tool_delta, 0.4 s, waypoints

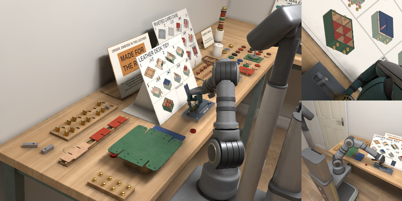R 293 852 1639, 3 100 7, -86 -1 52, 7, tips 13 24 105, 13 51 106, 6 38 53. Base. Camera 887, 6 46 89, 99 -12 0

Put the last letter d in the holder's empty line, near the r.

R500500491500500500507t500495500i500507500m500499505 B500501500
